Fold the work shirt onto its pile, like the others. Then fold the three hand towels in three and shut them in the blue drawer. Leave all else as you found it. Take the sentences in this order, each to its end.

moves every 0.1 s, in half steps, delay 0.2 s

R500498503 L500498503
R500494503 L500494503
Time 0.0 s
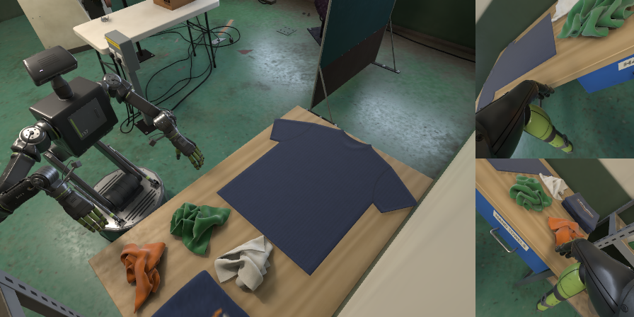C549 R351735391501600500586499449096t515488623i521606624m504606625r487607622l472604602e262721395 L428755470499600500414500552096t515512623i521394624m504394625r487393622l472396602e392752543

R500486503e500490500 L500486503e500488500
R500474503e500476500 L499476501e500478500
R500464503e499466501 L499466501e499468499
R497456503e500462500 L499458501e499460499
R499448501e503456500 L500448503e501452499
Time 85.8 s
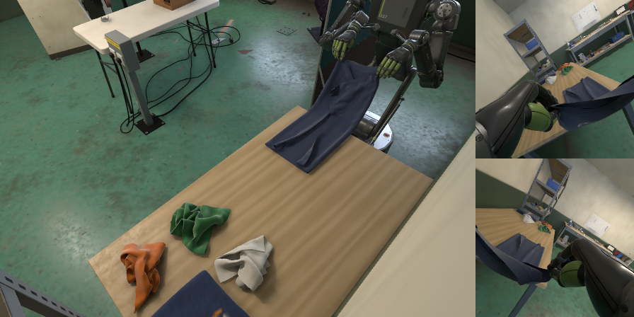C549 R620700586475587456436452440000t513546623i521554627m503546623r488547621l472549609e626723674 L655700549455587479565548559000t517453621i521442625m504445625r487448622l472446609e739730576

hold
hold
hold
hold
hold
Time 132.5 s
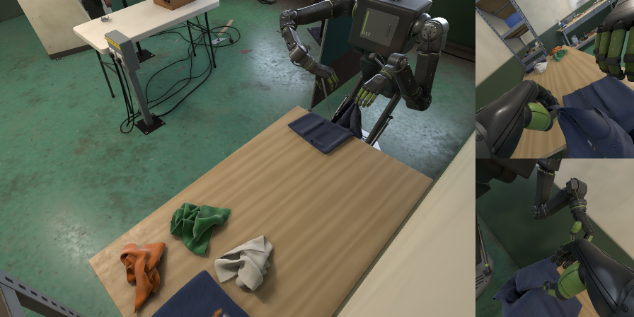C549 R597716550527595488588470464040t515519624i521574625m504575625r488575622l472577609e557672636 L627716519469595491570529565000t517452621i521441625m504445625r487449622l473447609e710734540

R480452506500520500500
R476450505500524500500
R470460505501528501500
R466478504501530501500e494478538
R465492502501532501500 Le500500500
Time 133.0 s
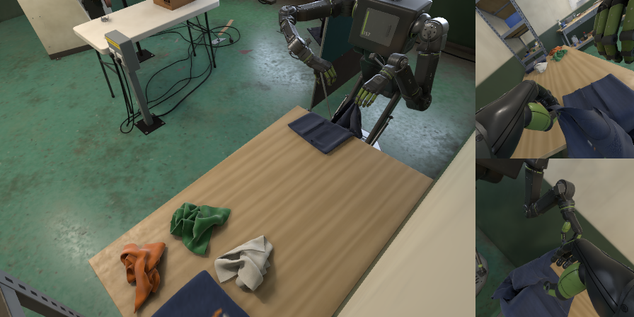C549 R593707551526595485583470452040t515519624i521574625m504575625r488575622l472577609e556668641 L627716519469595491570529565000t517452621i521441625m504445625r487449622l473447609e710734540

R465498502501532501500
R463500501501532501500
R462504500501532501500
R462504500501532501500
R462508500503532503500
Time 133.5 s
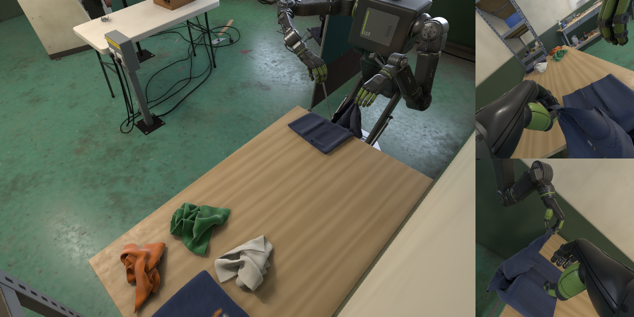C549 R583705551519596480566472430040t515519624i521574625m504575625r488575622l472577609e555664651 L627716519469595491570529565000t517452621i521441625m504445625r487449622l473447609e711734540

R460512498503532503500
R459514497501530501500
R460516496501530501500
R463518495501528501500
R470516497500522503500
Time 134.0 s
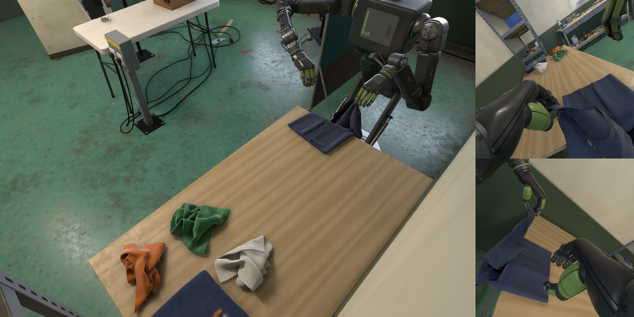C549 R571708550512597477543474413040t515519624i521574625m504575625r488575622l472577609e555662656 L627716519469595491570529565000t517452621i521441625m504445625r487449622l473447609e711734540

R477514498500516503500
hold
hold
R503496500500500500500
hold
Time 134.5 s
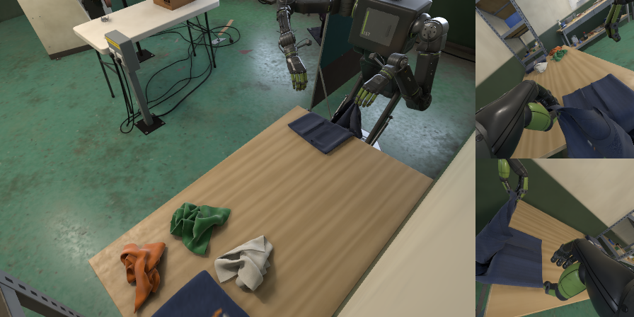C549 R563712550507597476527475407040t515519624i521574625m504575625r488575622l472577609e555661658 L627716519469595491570529565000t517452621i521441625m504445625r487449622l473447609e711734540

Ri500501500
Rt515505501i500512501m500504501r500501500
Rt541527493i502532497m500521503r499513502l499504500
Rt552548477i504554483m500555495r497537498l496513498
Rt537563461i505551475m501568479r496555486l492528491
Rt498564455i503532480m501553475r496553476l490536482
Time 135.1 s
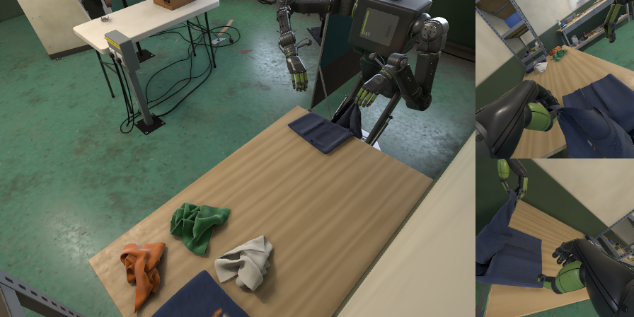C549 R564712549507597476527475407044t544532623i522596625m504588628r487583623l472579609e555661657 L627716519469595491570529565000t517452621i521441625m504445625r487449622l473447609e711734540

R501498501t486542469i502513490r497532479l492531479
Rt486518488i501508492m500509491r499513488l496518485
Rt493504498r500505495l498508492
Rt497501500
R503500500t500500499e499494499
